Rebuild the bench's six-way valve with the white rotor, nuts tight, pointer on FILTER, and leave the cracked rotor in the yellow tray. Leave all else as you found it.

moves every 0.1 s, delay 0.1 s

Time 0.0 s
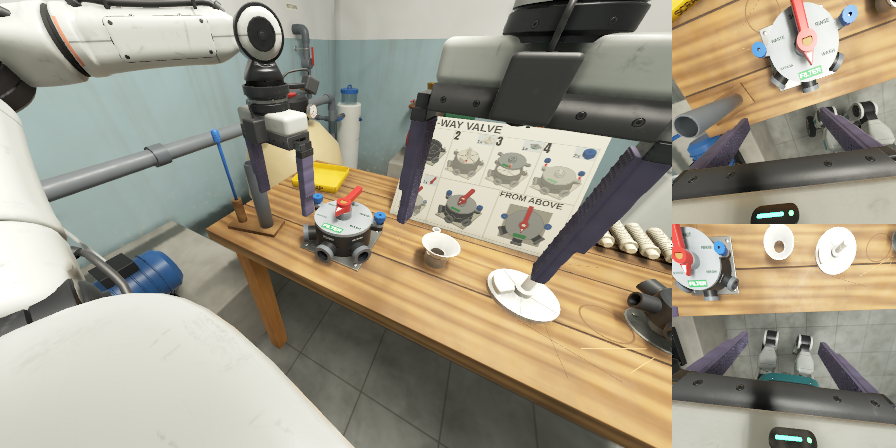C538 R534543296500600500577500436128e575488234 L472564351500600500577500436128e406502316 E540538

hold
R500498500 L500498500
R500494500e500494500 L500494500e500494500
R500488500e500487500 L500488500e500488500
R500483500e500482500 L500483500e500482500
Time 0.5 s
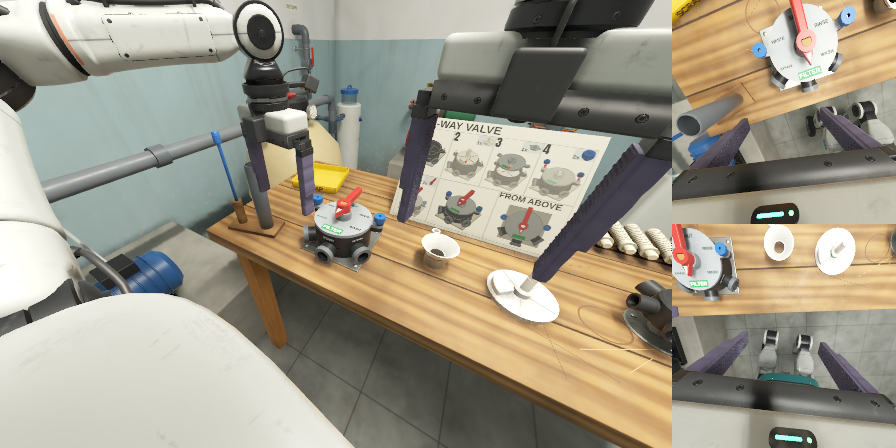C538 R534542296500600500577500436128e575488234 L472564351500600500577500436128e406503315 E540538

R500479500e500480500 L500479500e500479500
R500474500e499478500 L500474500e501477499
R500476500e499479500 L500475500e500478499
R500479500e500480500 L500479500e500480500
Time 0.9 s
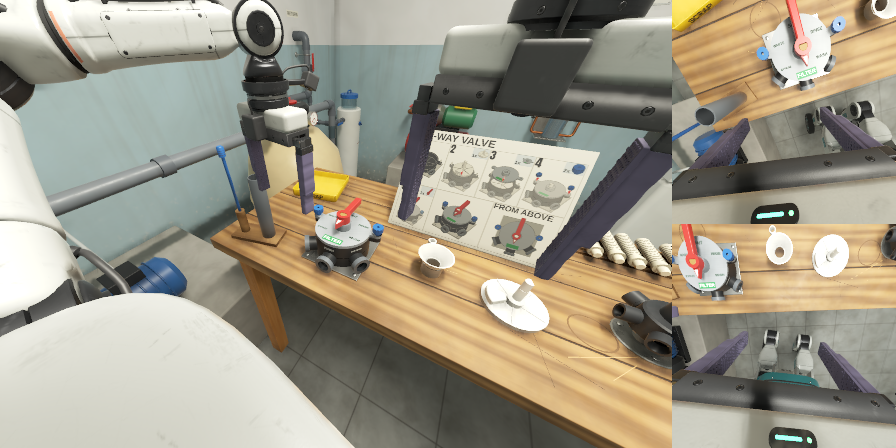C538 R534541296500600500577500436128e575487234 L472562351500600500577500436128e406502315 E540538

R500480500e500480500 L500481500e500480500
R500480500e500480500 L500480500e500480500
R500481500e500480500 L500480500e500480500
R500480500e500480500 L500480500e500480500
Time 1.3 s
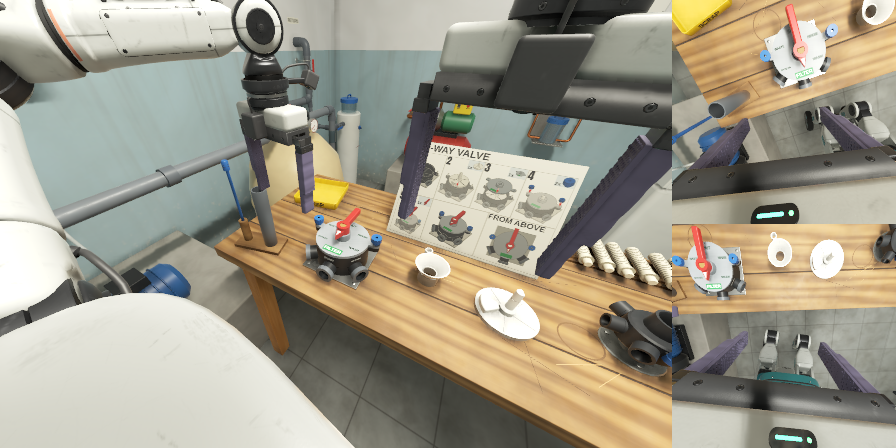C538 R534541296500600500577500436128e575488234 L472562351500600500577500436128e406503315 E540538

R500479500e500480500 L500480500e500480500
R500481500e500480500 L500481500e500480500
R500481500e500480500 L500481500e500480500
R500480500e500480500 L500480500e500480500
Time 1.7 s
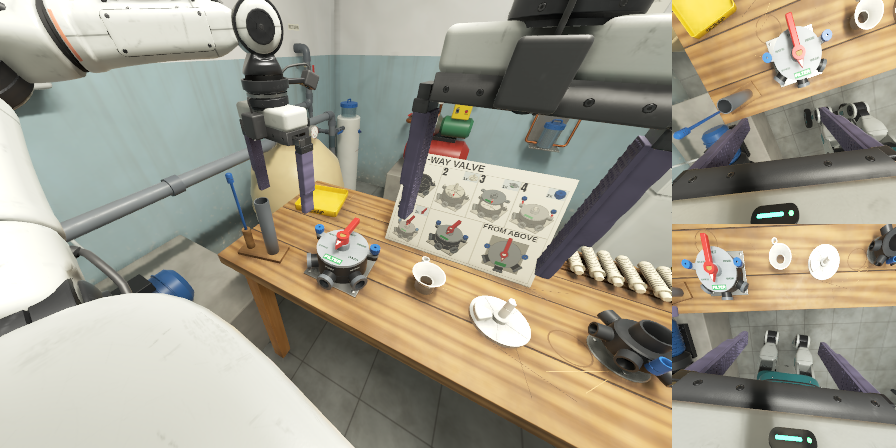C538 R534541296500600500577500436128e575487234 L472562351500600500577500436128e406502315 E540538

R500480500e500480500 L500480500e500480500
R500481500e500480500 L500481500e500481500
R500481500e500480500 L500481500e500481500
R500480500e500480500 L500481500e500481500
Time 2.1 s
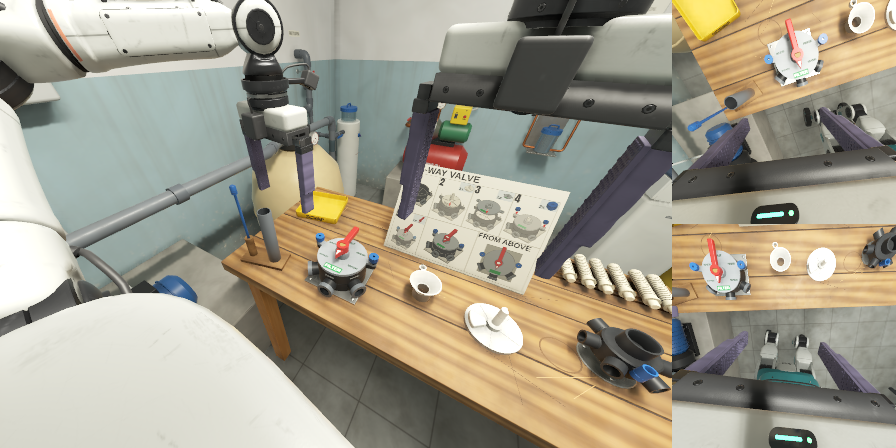C538 R534541296500600500577500436128e575488234 L472562351500600500577500436128e406503315 E540538

R500483500e501481500 L500483500e500481500
R500488500e502483500 L500488500e499484501
R500494500e502490500 L500494500e499491501
hold
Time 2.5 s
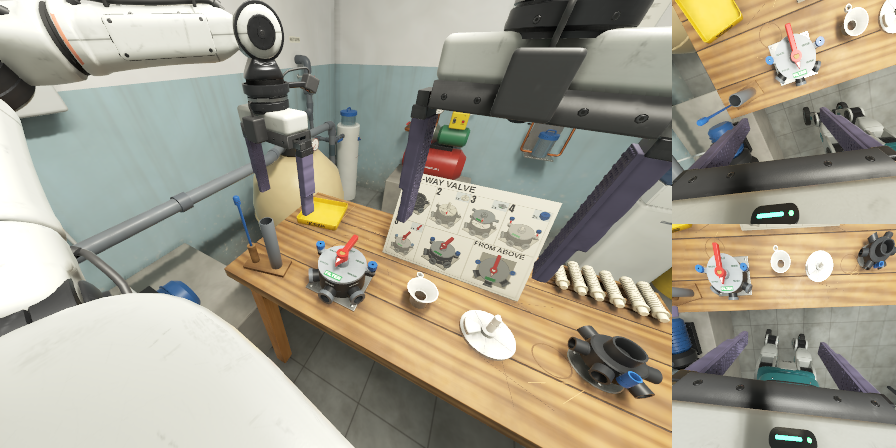C538 R534543296500600500577500436128e575488234 L472564351500600500577500436128e406503316 E540538

hold
hold
hold
hold
B500500502
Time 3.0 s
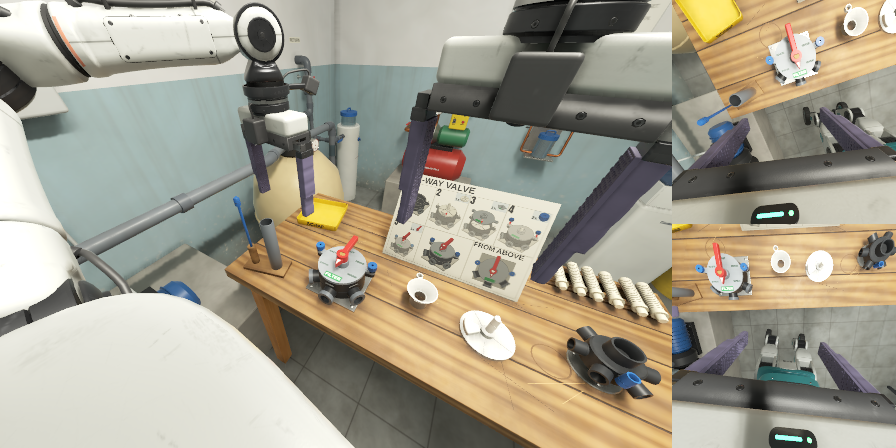C538 R534543296500600500577500436128e575488234 L472564351500600500577500436128e406502316 E540538

B501500507
B502500513
B503500520
L499500500 B505500527
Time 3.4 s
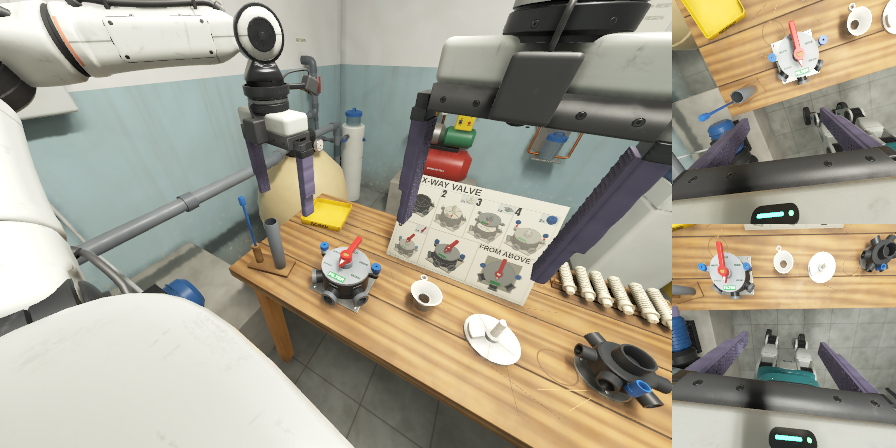C538 R534543296500600500577500436128e575488233 L472564351500600500577500436128e406502316 E540538

B506500533
B506500539
B507500545
R499500500 L499499500 B508501550
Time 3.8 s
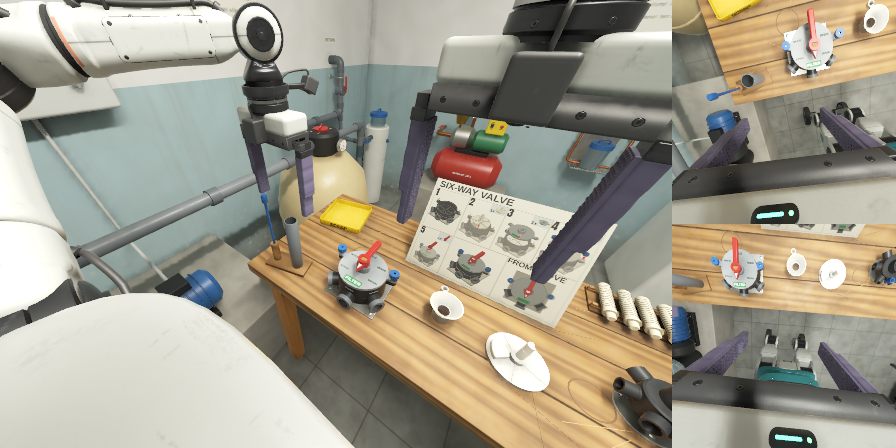C538 R534543296500600500577500436128e575488234 L472564351500600500577500436128e405503316 E540538

B509501555
B510501561
B511500566
B511500569
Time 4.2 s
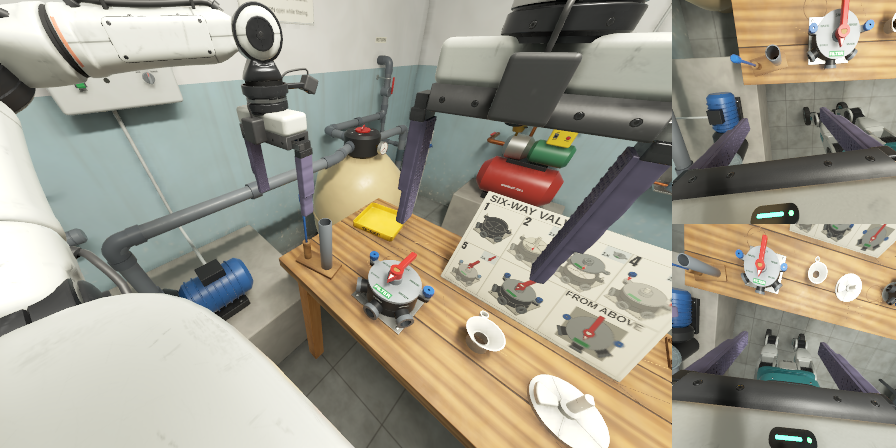C538 R534543296500600500577500436128e575488231 L472564351500600500577500436128e407503317 E540538

L499500500 B511501572
B512501576
R499499501 B513501579
B513501581
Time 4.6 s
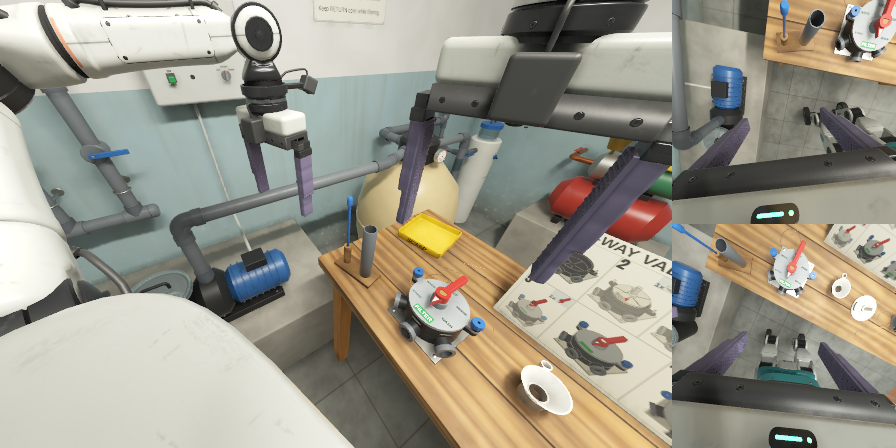C538 R534543296500600500577500436128e575488231 L471564351500600500577500436128e408503317 E540538

R500500500 B513501582
B513501583
B514501584
B514501585
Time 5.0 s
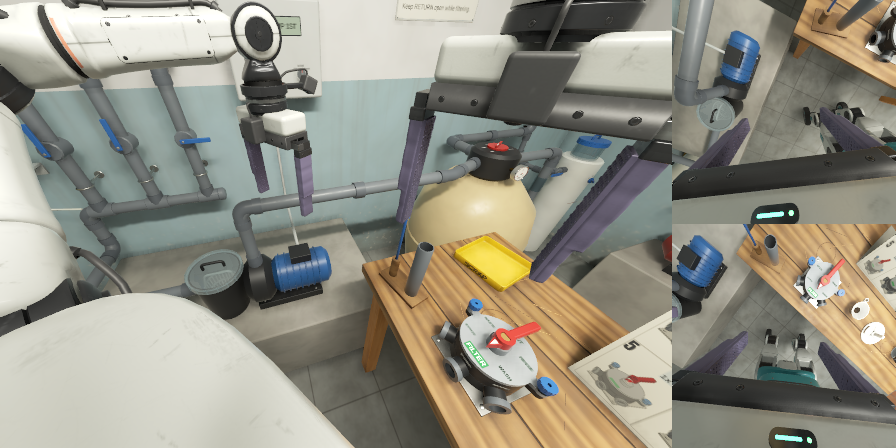C538 R534543296500600500577500436128e575488231 L471564351500600500577500436128e408503318 E540538

B513501584
B513501583
B513501581
B513501579
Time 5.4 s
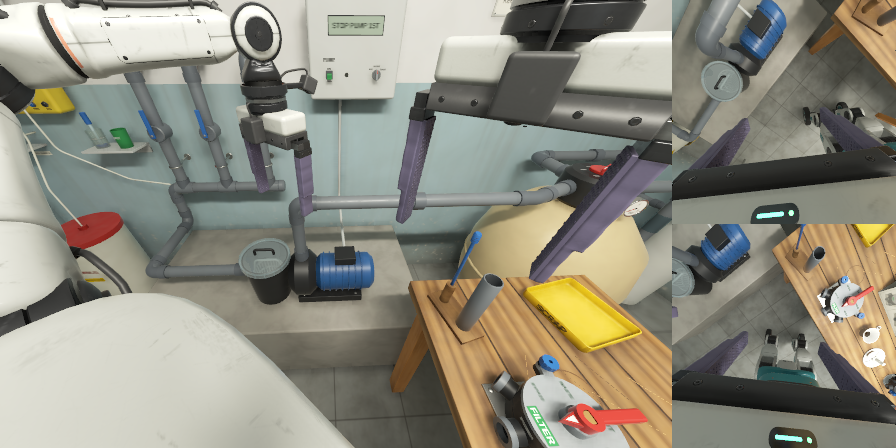C538 R534543296500600500577500436128e575488234 L471564351500600500577500436128e405503315 E540538

R500500500 B512501576
B512501573
B511501570
B511500566
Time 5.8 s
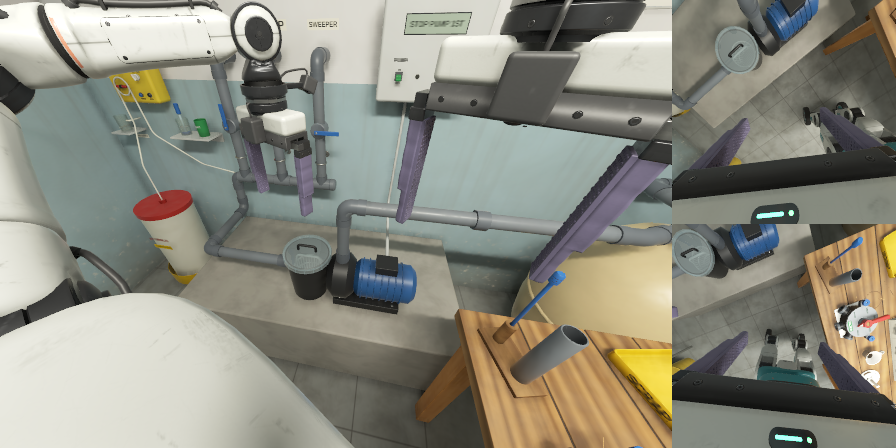C538 R534543296500600500577500436128e575488234 L471564351500600500577500436128e405503315 E540538

B510500562
L501500499 B509501557
B508501551
R500500500 L500500500 B507500546
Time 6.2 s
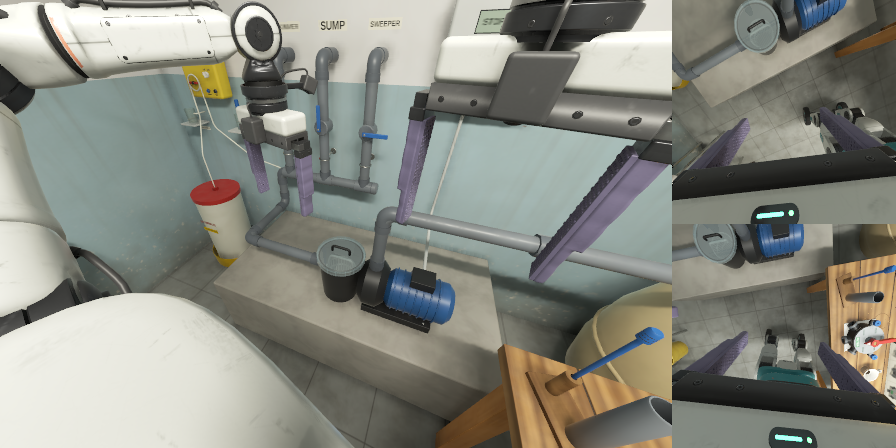C538 R534543296500600500577500436128e575488232 L472564351500600500577500436128e407503317 E540538

B506500540
B506500534
B505500528
B504500522
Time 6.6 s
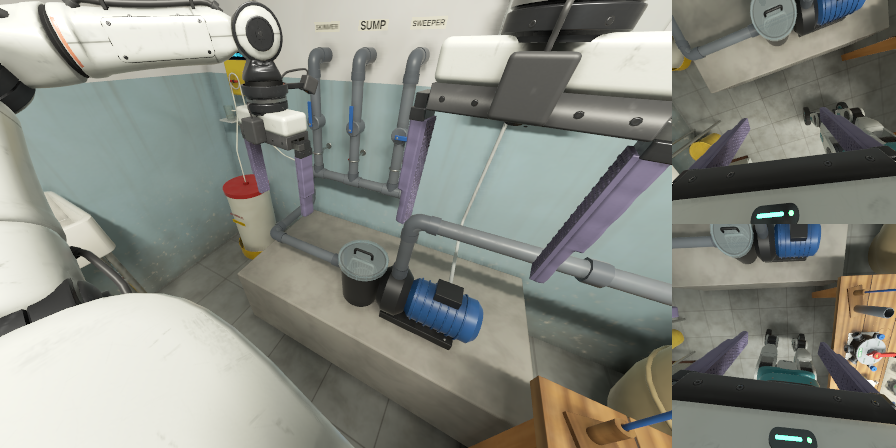C538 R534543296500600500577500436128e575488233 L472564351500600500577500436128e406503316 E540538

L501500500 B502500515
R501500499 B501500508
B500500501
B501500494
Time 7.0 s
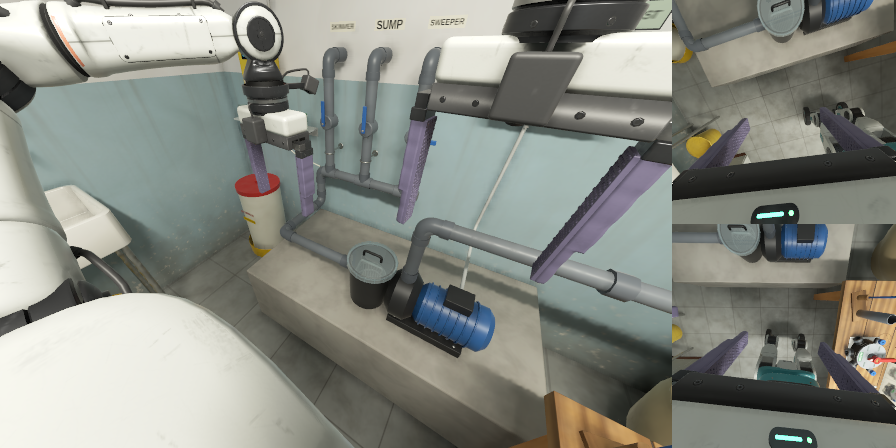C538 R534543296500600500577500436128e575488234 L472564351500600500577500436128e406502316 E540538

B503500487
B504500479
R501500500 L502500501 B505500472
B506500466
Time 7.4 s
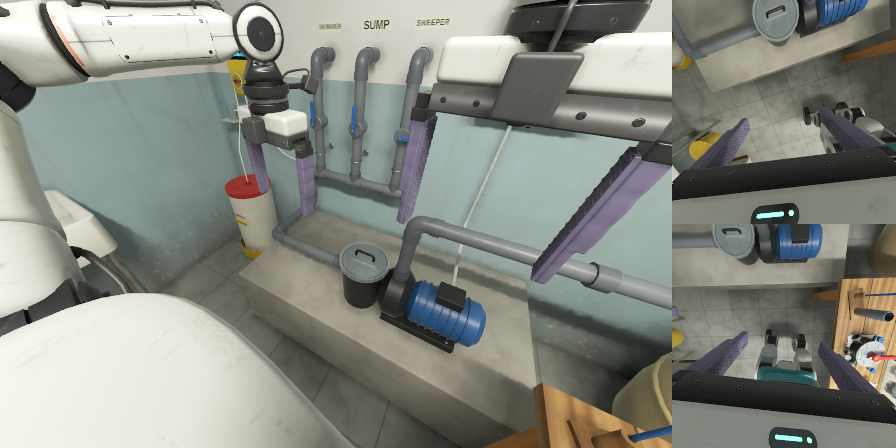C538 R534543296500600500577500436128e575488235 L472564351500600500577500436128e404502314 E540538

B508500460
B509500453
B510499447
R501500500 B511499442
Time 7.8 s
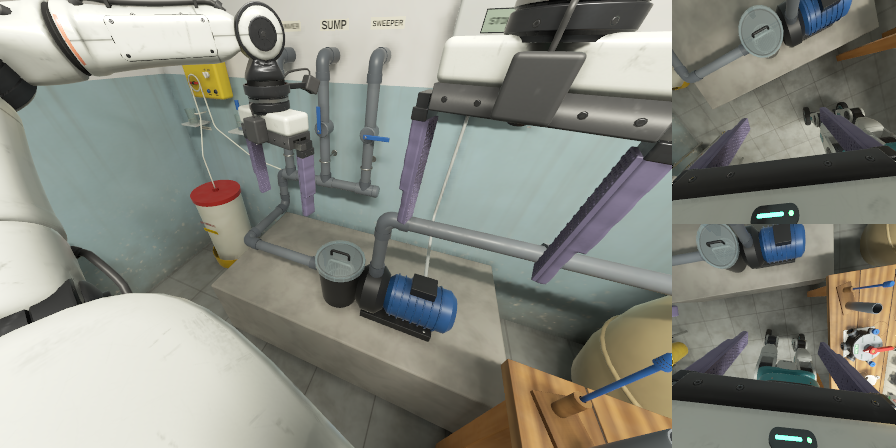C538 R534543296500600500577500436128e575488234 L472564351500600500577500436128e406502315 E540538

L501500499 B512499437
B512499432
B513499428
B514499425
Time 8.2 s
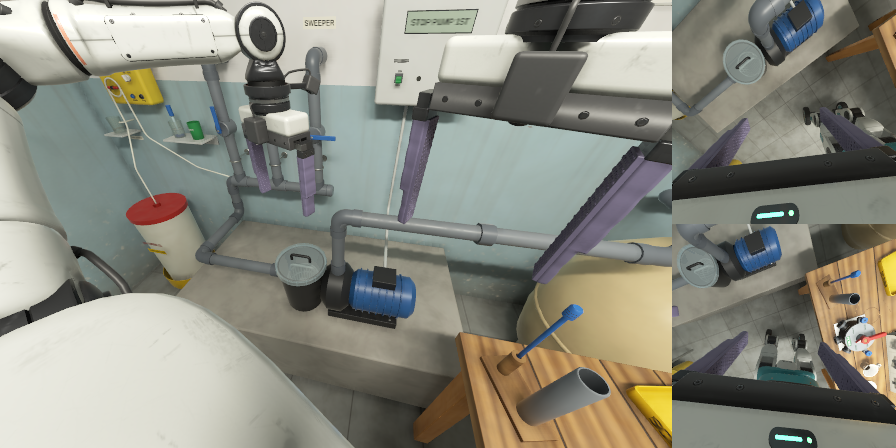C538 R534543296500600500577500436128e575488234 L472564351500600500577500436128e406502316 E540538

B515499422
L501500500 B515499419
B515499418
B515499417
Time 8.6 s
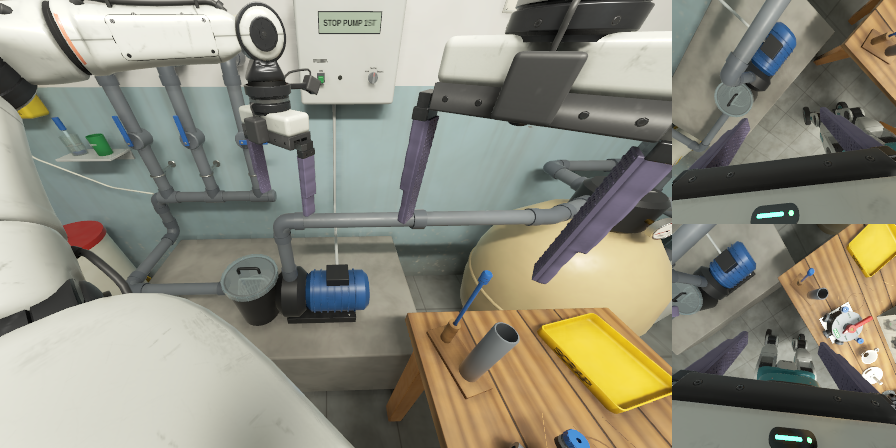C538 R534543296500600500577500436128e575488234 L473564351500600500577500436128e406502316 E540538

R500500499 B515499416
B516499416
B516499418
B515499419
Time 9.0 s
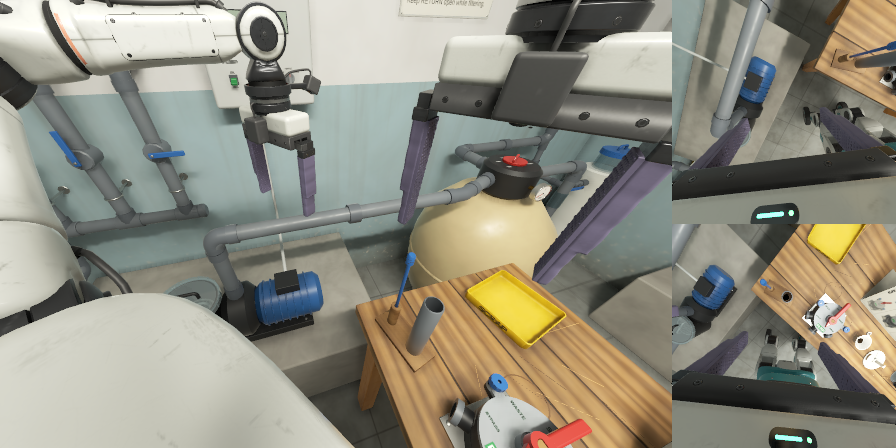C538 R534543296500600500577500436128e574488236 L473564351500600500577500436128e403502312 E540538

B514499421
B514499424
B514499427
B513499431
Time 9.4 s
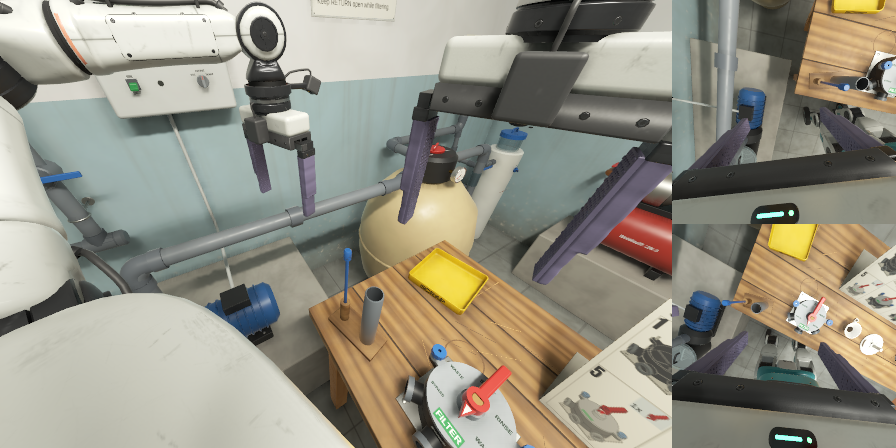C538 R534543296500600500577500436128e575488234 L473564351500600500577500436128e406502316 E540538

B512499435
B511499440
L499500500 B510500446
B509500452
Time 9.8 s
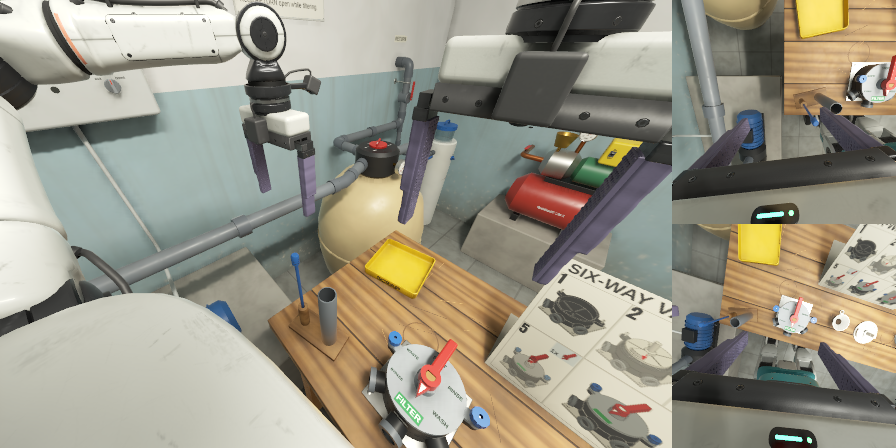C538 R534543296500600500577500436128e575488234 L472564351500600500577500436128e406502316 E540538

B508500458
B507500464
B505500470
L499499500 B504499477
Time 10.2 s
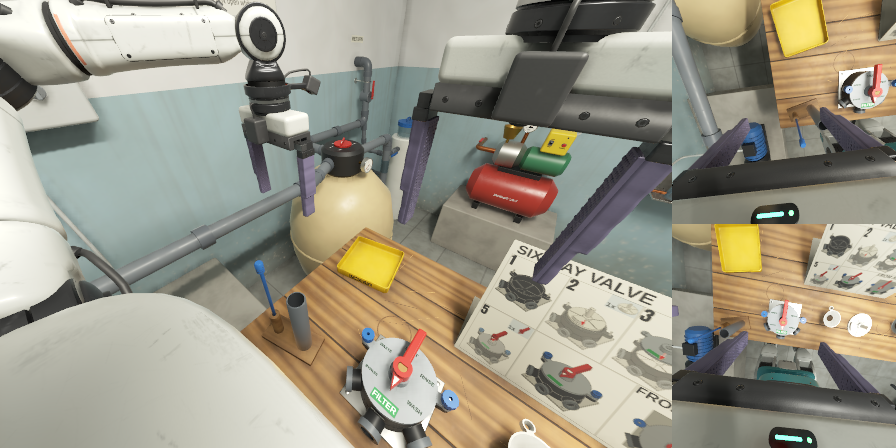C538 R534543296500600500577500436128e575488234 L472564351500600500577500436128e406502316 E540538

R499500500 B503500485
R499500501 L499500500 B502500492
hold
R499500500
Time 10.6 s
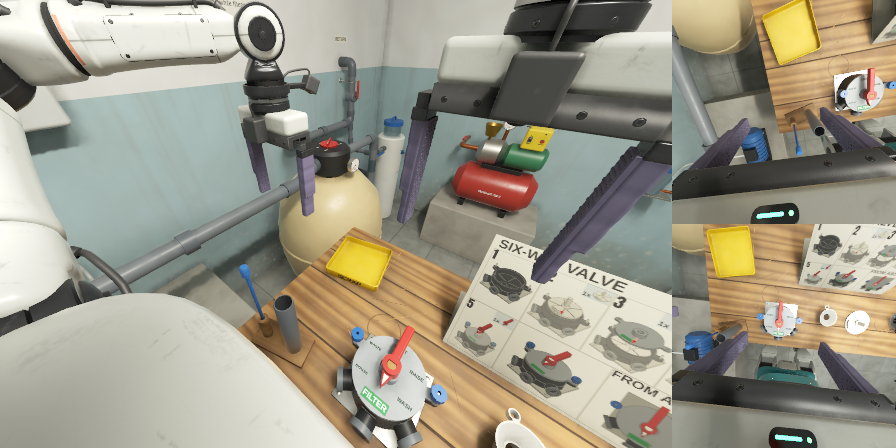C538 R534543296500600500577500436128e575488234 L472564351500600500577500436128e406502315 E540538

hold
hold
L500500500
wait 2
E491502
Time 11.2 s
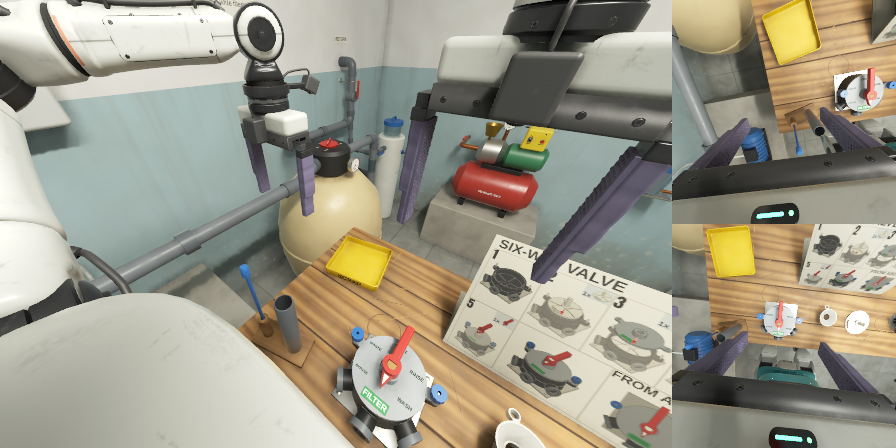C538 R534543296500600500577500436128e575488234 L472564351500600500577500436128e406502316 E540538

E468508
E436516
E409523
E400525
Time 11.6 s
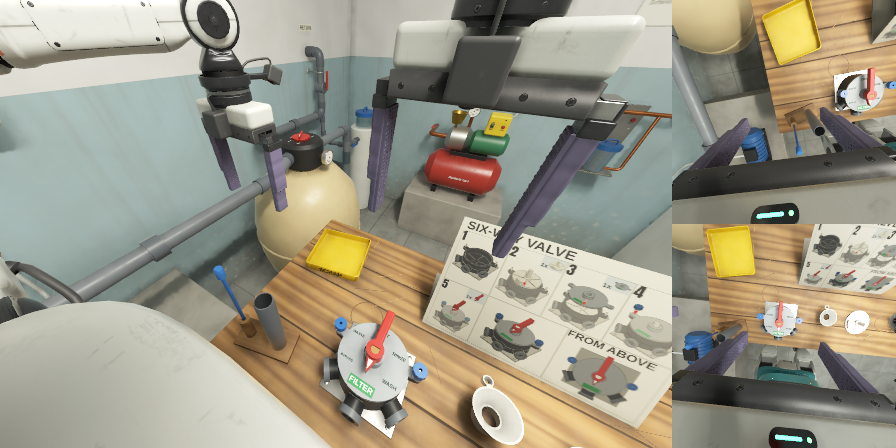C541 R519542302500600500589500454128e572487251 L446563343500600500589500454128e389501294 E527541

E411522
E441515
hold
hold
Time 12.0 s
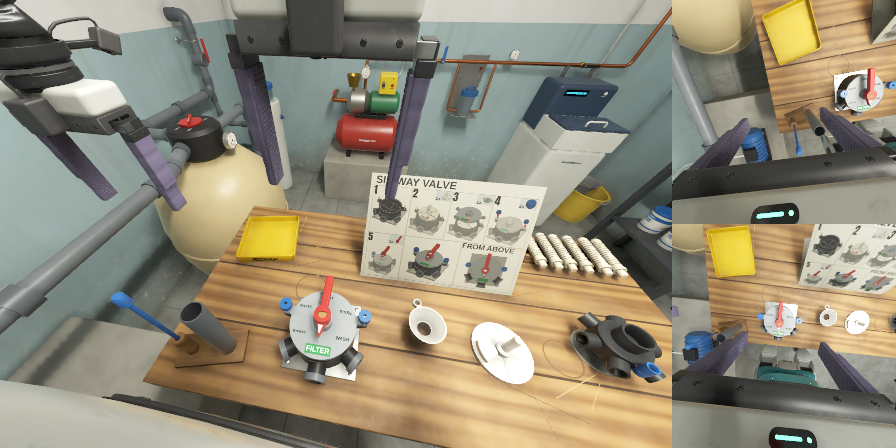C546 R496540306500600500598500482128e562485272 L415561323500600500598500482128e375500259 E510546

hold
hold
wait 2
R511505497
R523511493
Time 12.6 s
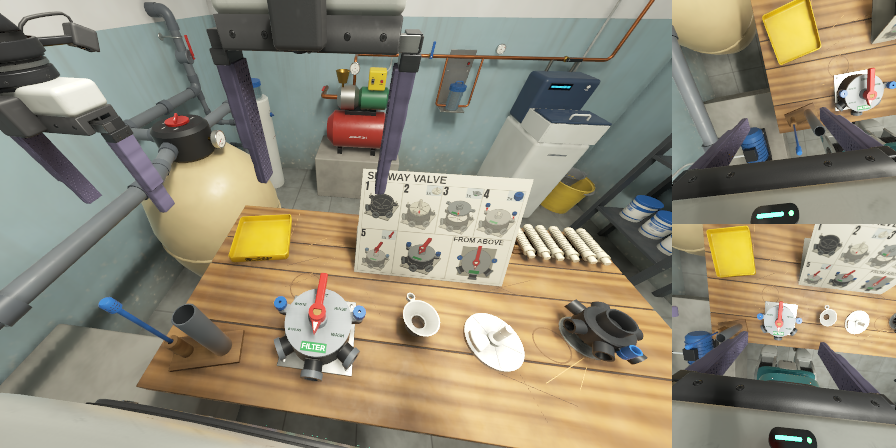C546 R495540306500600500599500485128e561485274 L413561321500600500599500485128e374499257 E509546

R535515490
R542518488e544504492
R545520487e546506489
R544519487e545509487
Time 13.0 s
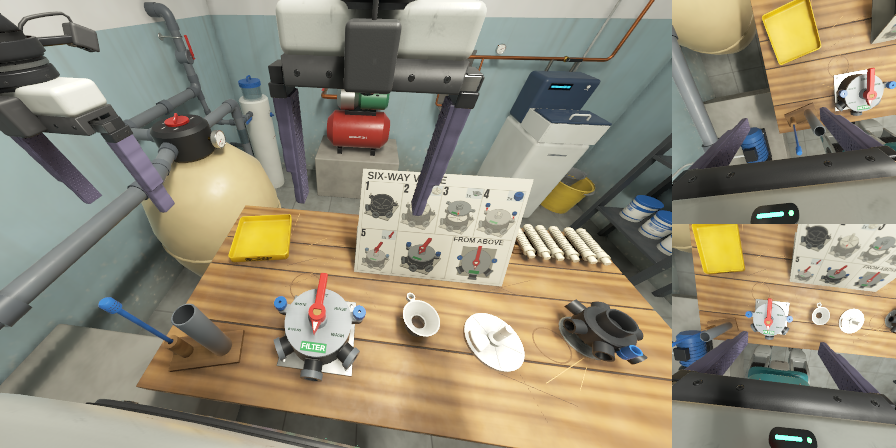C546 R511547301500600500599500485128e582487271 L413561321500600500599500485128e374499257 E509546

R545520487e543511486
R545520487e542513484
R545520486e540515481
R545520487e539517479
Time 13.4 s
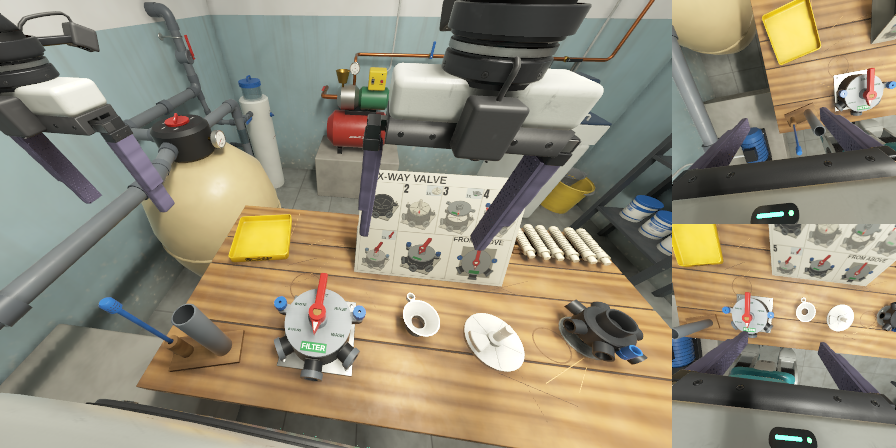C546 R530556295499600501599501485128e601493263 L413561321500600500599500485128e374500257 E509546

R544520487e537519477
R545520487e535520474
R545520487
R545519487
